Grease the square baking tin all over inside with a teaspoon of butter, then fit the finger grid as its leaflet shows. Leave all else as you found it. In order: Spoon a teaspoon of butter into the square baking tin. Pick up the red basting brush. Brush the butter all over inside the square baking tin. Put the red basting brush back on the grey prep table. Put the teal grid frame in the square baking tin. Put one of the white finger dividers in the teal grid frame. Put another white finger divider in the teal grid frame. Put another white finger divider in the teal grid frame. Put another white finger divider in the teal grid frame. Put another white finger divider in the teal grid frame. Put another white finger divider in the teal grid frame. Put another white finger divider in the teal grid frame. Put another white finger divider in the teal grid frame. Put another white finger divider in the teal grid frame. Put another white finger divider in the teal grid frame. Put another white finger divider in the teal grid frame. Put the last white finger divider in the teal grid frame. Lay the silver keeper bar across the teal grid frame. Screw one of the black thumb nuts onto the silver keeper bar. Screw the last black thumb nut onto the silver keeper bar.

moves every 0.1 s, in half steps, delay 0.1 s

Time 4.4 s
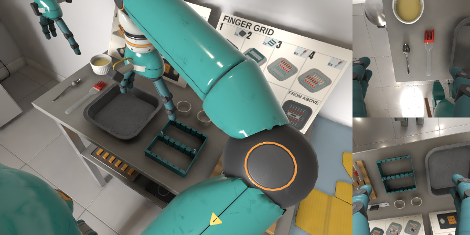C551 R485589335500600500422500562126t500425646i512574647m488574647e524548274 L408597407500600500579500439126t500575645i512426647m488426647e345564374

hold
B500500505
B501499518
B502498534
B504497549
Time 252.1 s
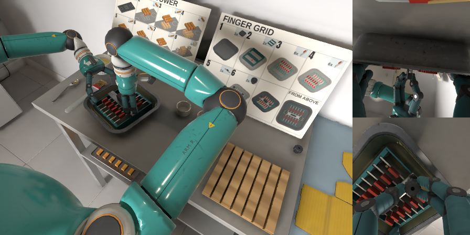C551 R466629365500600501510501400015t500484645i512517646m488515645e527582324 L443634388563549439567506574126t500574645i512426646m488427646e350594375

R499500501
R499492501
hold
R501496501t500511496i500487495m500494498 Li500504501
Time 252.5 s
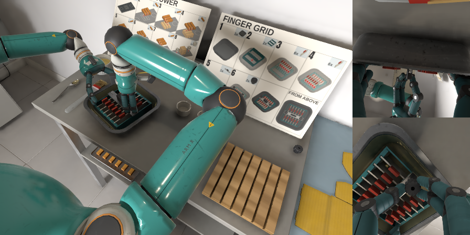C551 R466628365500600501510501400015t500484645i512517647m488515646e527582324 L443634388563548439567506574126t500574645i512426647m488427646e350594375

Ri500488495m500495498 Lt500499501
Ri500488496
Rt500511496
R500496500
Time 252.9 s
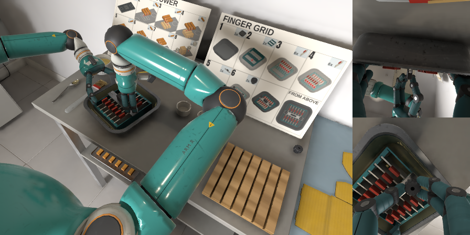C551 R466628365500600501510501400016t500483645i512517647m488515646e527582324 L443634388563548439567506574126t500574645i512427646m488427646e350594375

R500492500
hold
Rm500495499
hold
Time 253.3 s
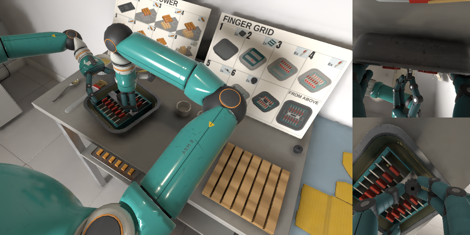C551 R466627365500600501510501400016t500483645i512517647m488515646e527581324 L443634388563548439567506574126t500574646i512427646m488427646e350594375

hold
R501494501t500510496 Li500504501
R500486500 Lt500498500
hold
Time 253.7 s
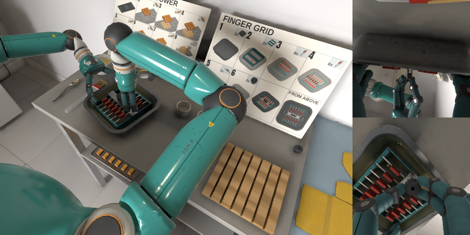C551 R467626365500600501510501400016t500483645i512517647m488516647e527581324 L443634388563548439567506574126t500574646i512427646m488427646e350594375

R499498501 Li500504502
hold
hold
R500508503 Lt500499501i500505502
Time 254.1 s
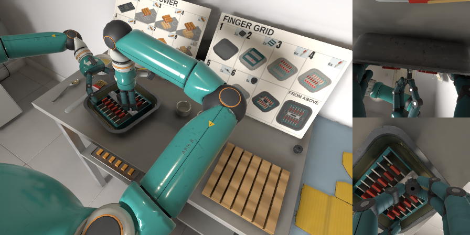C551 R466625365500600501510501400016t500483645i512517647m488516647e527580324 L443634388563548439567506574126t500574645i512426646m488427646e350594375

R499516501
R499516501t500509497i500489496m500495498
R500510503 Li500505502
R500508503
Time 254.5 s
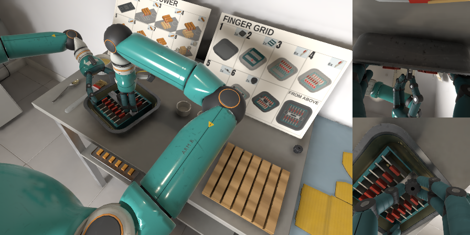C551 R466628366500600501510501400016t500483645i512517647m488515646e527582324 L443634388563548439567506574126t500574645i512427647m488427646e350594375

R500508500
R500508500
R500506500
R497504500m500496499 Lt500498501
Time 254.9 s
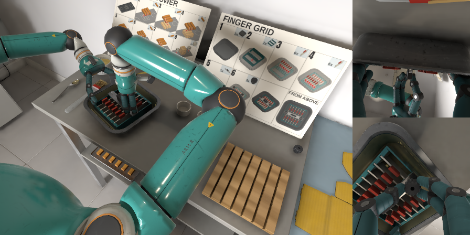C551 R466629366500600501510501400016t500483645i512517647m488515646e527582324 L443634388563548439567506574126t500574645i512427647m488427646e350594375

R496504501
R497502500 Li500505502
R500500497
R503500497
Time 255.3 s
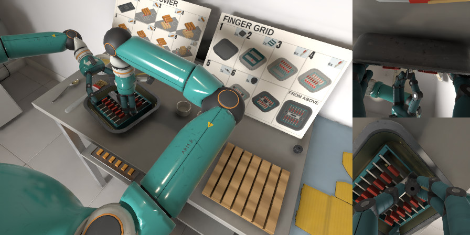C551 R466630365500600501510501400016t500483645i512517647m488516646e527583324 L443634388563548439567506574126t500574646i512427647m488427646e350594375

R506500500
R507500501
R506500503
R504500504
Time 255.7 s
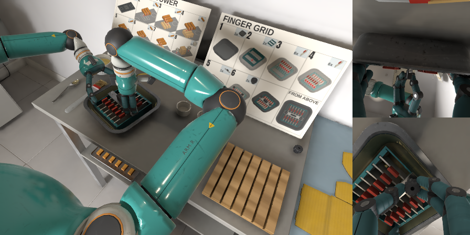C551 R466629365500600501510501401016t500483645i512517647m488515646e527583324 L443634388563548439567506574126t500574646i512427647m488427646e350594375

R503500506t500511496i500488496m500494498 Li500506501
R500502506t500513495i500487495m500493497
R497502506 Lt500498500
R496500504
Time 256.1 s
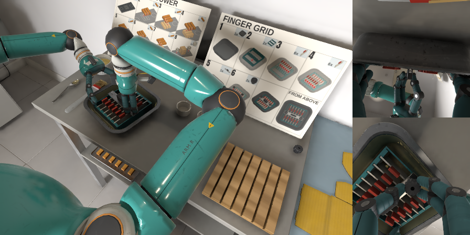C551 R466629366500600500510500401016t500483645i512517647m488515646e527583324 L443634387563548439567506574126t500574646i512428646m488427646e350594375

R496500501 Li500505502
R499502501i500486495
R501502499 Lt500498501
R501504499t500508497i500489496m500496499
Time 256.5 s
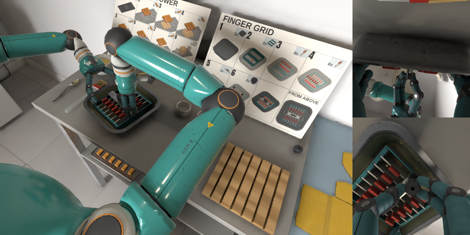C551 R466630366500600500510500400016t500483645i512517647m488515646e527583324 L444634388563548439567506574126t500574645i512427646m488427646e350594375

R500506500e503498497
R501506501t500509497e501498499
R501506501e500500500
Lt500498501
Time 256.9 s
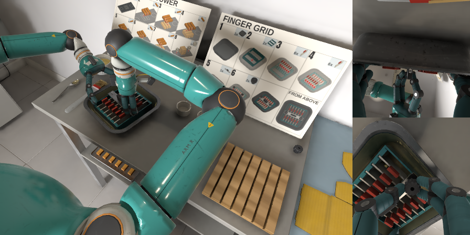C551 R466630366500600501510501401016t500483645i512516646m488515646e527583324 L443634388563548439567506574126t500574645i512427646m488427646e350594375

Rt500511496i500489496m500494498
Rt500513495i500488496 Li500505502
Rt500514494i500487495m500493497
R501504501499506501500 Li500504503
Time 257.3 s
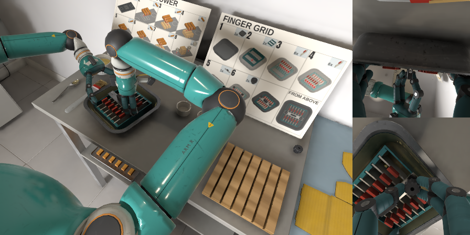C551 R466631366500600501510501400016t500483645i512516646m488515646e527583324 L443634387563548439567506574126t500574645i512427646m488427646e350594375

R501506501499540501500
R501506501500576500500t500514494i500486495m500493498
R503506500499594499500t500515494i500485495m500492498e501488496 Lt500498501i500505502
R503506500497592500500t500516493m500491497
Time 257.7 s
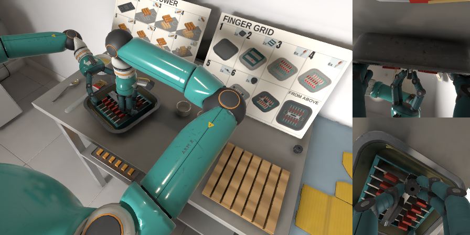C551 R466631366500600501473501404015t500483645i512516646m488515646e527583324 L443634388563548439567506574126t500574645i512427647m488427646e350594375

R503506500499558501500
L500510500i500505501
R500506500500504500500m500492497
hold
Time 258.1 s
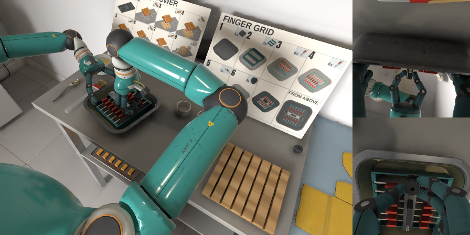C551 R466631366500600501441500419015t500483645i512516646m488515646e527581323 L443634388563548439567506574126t500574646i512427647m488427646e350594375

hold
R501498499
R501494499
R500494500 Li500505501
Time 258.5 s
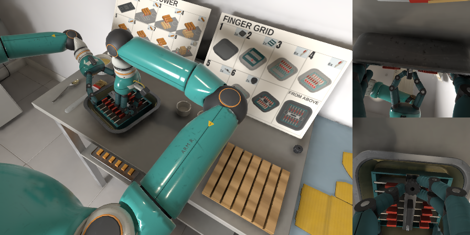C551 R466630366500600500441500419015t500483645i512516646m488515646e527581323 L444634388563548439567506574126t500574646i512427647m488427646e350594375

Rt500515494
hold
Li500504501
hold
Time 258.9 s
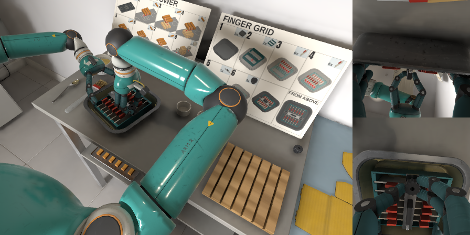C551 R466630366500600500441500419015t500483645i512516646m488515646e527581323 L444634388563548439567506574126t500574646i512427646m488427646e350594375

R500494500i500486495m500493498
R500490500t500514495 Li500505502
hold
R503496500
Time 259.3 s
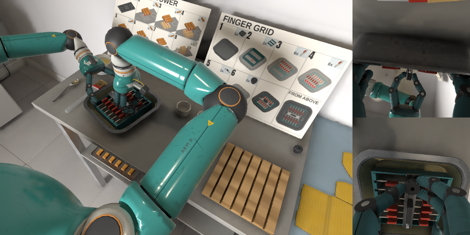C551 R466629366500600500441500419016t500483645i512516646m488515646e527580323 L444634388563548439567506574126t500574646i512427646m488427646e350594375

hold
Rt500512495i500488496m500494498
hold
Rt500511496i500489496m500495498
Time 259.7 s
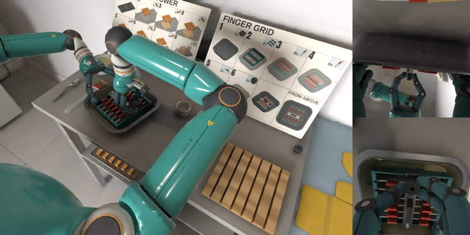C551 R466629366500600500441500419016t500483646i512516647m488515647e527580323 L444634388563548439567506574126t500574646i512427646m488427646e350594375

hold
Rt500510496 Lt500499500i500505502
Li500505503
Ri500490496m500495498
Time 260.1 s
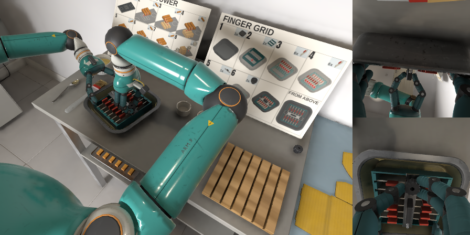C551 R466629366500600500441500419016t500483646i512516647m488516647e527580323 L444634388563548439567506574126t500574646i512427646m488427646e350594375

hold
hold
hold
hold
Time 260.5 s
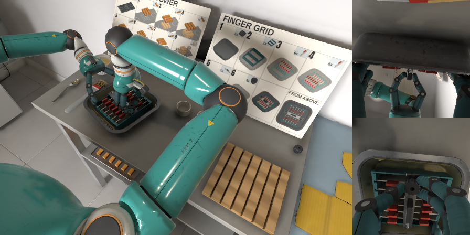C551 R466629366500600500441500419016t500483646i512517646m488516647e527580323 L443634388563548439567506574126t500574645i512427647m488427646e350594375

hold
Li500505501
R501502499500522500500
R501508499500568500500e499492499
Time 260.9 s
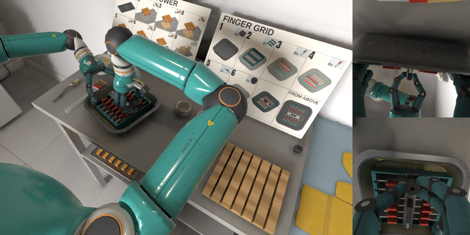C551 R466629366500600500440500420016t500483646i512517646m488516647e527580323 L443634388563548439567506574126t500574645i512427647m488427646e350594375

R503510500499604501500e501490496
R500506500499614501500e500484494 Lt500498501
R500502500499616501500t500511496i500489497
R499502499499616501500t500512495m500495498
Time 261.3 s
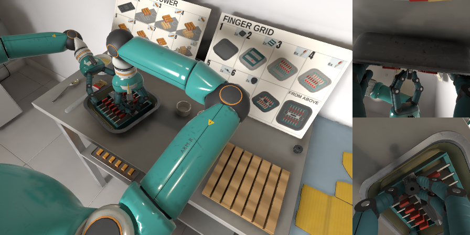C551 R467631365500600500401500483016t500482646i512516646m488515646e527578322 L444634387563548439567506574126t500574645i512427647m488427646e350594375

R497502500499616501500t500513495i500488497m500494498
R497502500499616501500i500489496e497484497
R497502500499616501500m500495498
R497502500500618500500t500512495
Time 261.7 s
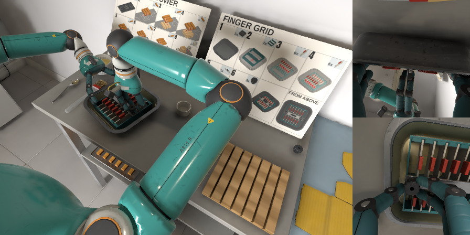C551 R467630365500600500424500565016t500482646i512516647m488515646e527575322 L444634387563549439567506574126t500574646i512427647m488427646e350594375

R496502501500618500500e494482497
R496502501499616501500i500490496m500496498
R497502503499616501500t500513495
R497502503499616501500t500514494i500490496m500495498e494484497
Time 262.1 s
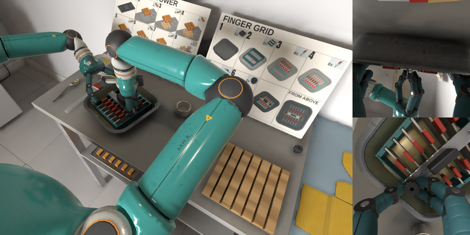C551 R467631365500600500502500600016t500482645i512515646m488515646e527572321 L444634387563548439567506574126t500574646i512427646m488427646e350594375

R496502504500616500500t500515494i500489496m500493498 Lt500499500
R496502504500616500500t500516494i500488496
R496502504500616500500t500516493i500487495m500492497e493480496
R496502504499618501500
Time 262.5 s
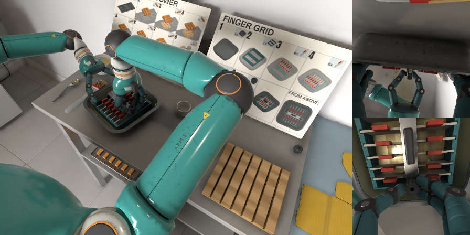C551 R466631365500600500578500562016t500483645i512516646m488515646e526569320 L443634388563549439567506574126t500574645i512427646m488427646e350594375

R497502506500618500500
R499502504500616500500t500515494e492476494
R499500504500594500500t500508497i500492498m500495499 Li500505502
R500500503500548500500t500501500i500499500m500499500 Lt500498501
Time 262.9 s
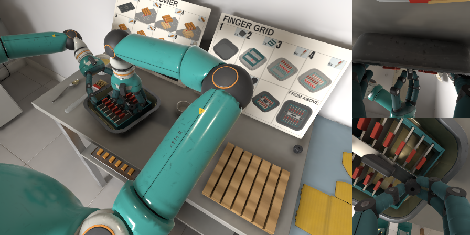C551 R466631365500600500597500475016t500483645i512516646m488515646e523563319 L443634388563549439567506574126t500574645i512427647m488427646e350594375

R500496503501510501500t500499500i500501500m500501500
R500494503501494501500t500497500i500502500m500503500
R500490503500468500500t500497500i500503500m500504500 Lt500497501
R501488501500426500500
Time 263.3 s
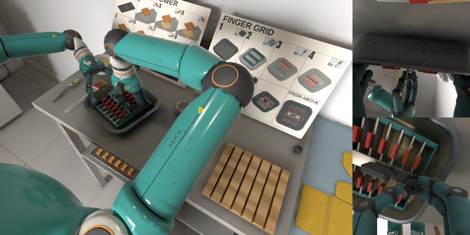C551 R466630365500600501597500474021t500481645i512519647m488518647e523562319 L443634388563548439567506574126t500574645i512427647m488427646e350594375

R500488500500396500500e506512503 Lt500497502
R501492499500386500500i500501500e501510504
R501494499501384499500t500499500m500501500 Lt500497502
R503498500501384499500i500501500m500501500
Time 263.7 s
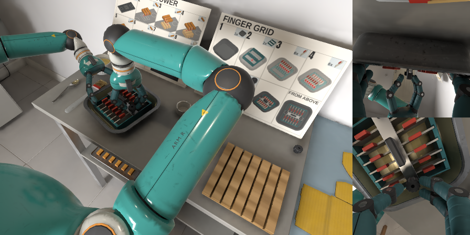C551 R466627365500600500587500549024t500479645i512521647m488520647e525565319 L443634388563548439567506574126t500574646i512427647m488427646e350594375

R501500501500384500500t500498500 Lt500497501
R500502500500384500500m500501500e503516506
R501500501501386499500t500499500 Lt500498500
R501500501501384499500
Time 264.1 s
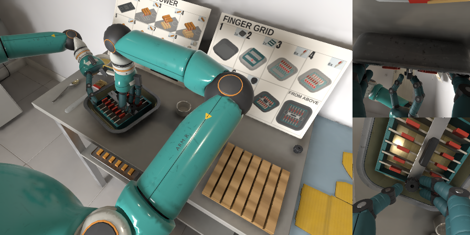C551 R466627365500600500519500598027t500477645i512521647m488521647e526569320 L443634388563548440567506574126t500573646i512427647m488427646e350594375

R501502501500384500500e500514506 Lt500499500
R501502501500384500500
R501500501501384499500 Li500506502
R501500501501384499500e500514506
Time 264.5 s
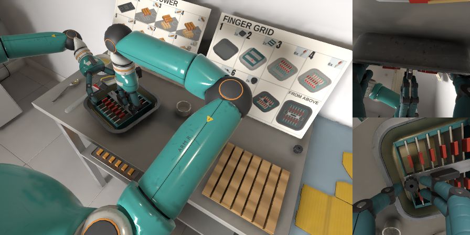C551 R466627365499600500437499577027t500477645i512521647m488522647e527573321 L443634388563548439567506574126t500574646i512427647m488427646e350594375

R501500501501384499500
R500500503500384500500 Lt500499500
R500502503500384500500e500516506
R500502503501384499500
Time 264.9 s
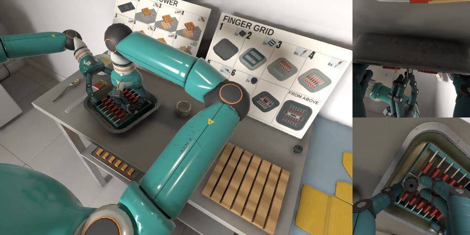C551 R466627365499600500400499501027t500477645i512521647m488522647e527577322 L443634388563548439567506574126t500574645i512427647m488427646e350594375

R500500503501384499500
R499500501501384499500e499510504
R499502501501384499500 Lt500498501
R499500501500384500500 Li500505502
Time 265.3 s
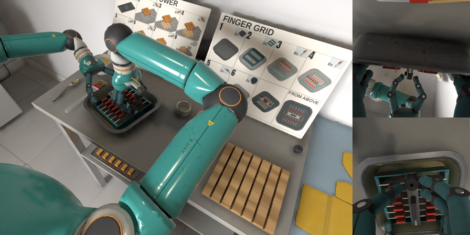C551 R466627366500600501436500424027t500477645i512521647m488522647e527579323 L443634388563548439567506574126t500574645i512427647m488427646e350594375

R499502501500386500500e499512504
R499504501501386499500 Lt500497501
R500508500501384499500
R500514500500384500500e500516503 Lt500497502
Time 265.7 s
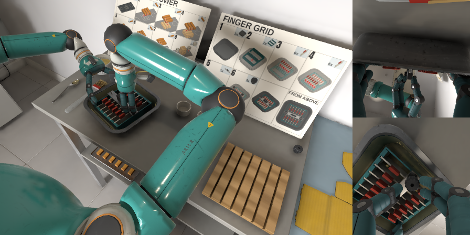C551 R466628366500600500517500401027t500477645i512521647m488522647e527582324 L443634388563548439567506574126t500574645i512427647m488427646e350594375

R500516500500404500500t500505500i500494500m500495500
R499512501501444499500 Lt500497502
R499508501500476500500t500505500i500494500m500495500 Lt500497501
Rt500501500i500497499m500499500
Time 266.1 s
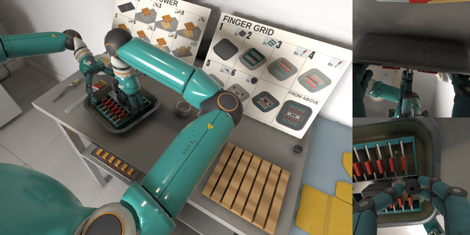C551 R466630365500600500568500427020t500481645i512518647m488518647e527586325 L443634388563548439567506574126t500573646i512427647m488427646e350594375

Rt500507497i500493497m500495498
Rt500513494i500488495m500491496 Lt500498500
Lt500499500
R501502501500522500500t500510496m500493497 Li500506502
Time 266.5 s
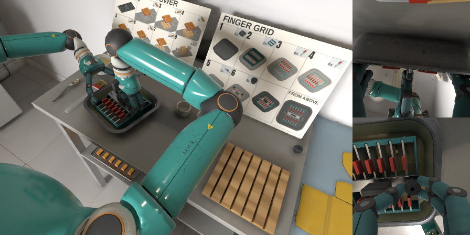C551 R466630366500600500569500428016t500484644i512517647m488516646e527586325 L443634388563548439567506574126t500573646i512427647m488427646e350594375

R501502501500568500500t500511496m500493498
R501502501500604500500i500488496m500492498e501486499
R501502501500616500500t500513495i500487496m500491497
R501502501499618501500t500515494i500486495m500490496
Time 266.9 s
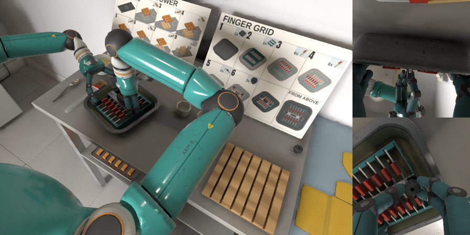C551 R466631366500600500521500402015t500484644i512517646m488515646e527585325 L443634388563548439567506574126t500574646i512427647m488427646e350594375

R501502501499620501500t500517492i500485494m500489495e500490497
R501502501499618501500i500485494
R500502500500618500500m500489496e503486494
R500502500500618500500
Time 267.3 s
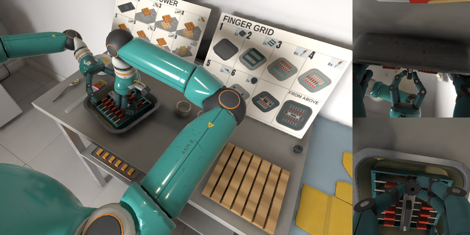C551 R466631366500600500437500423014t500484644i512516646m488514645e527583324 L443634388563548439567506574126t500574646i512427647m488427646e350594375

R500502500499618501500i500485494
R500502500499618501500e503488494 Lt500498501
R500502500499618501500
R499502499499618501500e497484497
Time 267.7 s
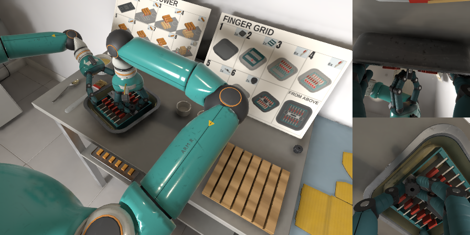C551 R467631365500600500400500501014t500484644i512516646m488514645e527580323 L443634388563548439567506574126t500574646i512427647m488427646e350594375

R499502499499618501500
R499502499499618501500
R497502500500618500500e497486497
R497502500500618500500
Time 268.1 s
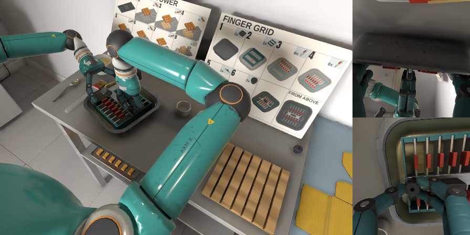C551 R467631365500600500438500578014t500484644i512516646m488514645e528577322 L443634388563548439567506574126t500574646i512427647m488427646e350594375

R497502500499618501500e496480496
R497502503499618501500
R497502503499618501500
R497502503499618501500e494482497
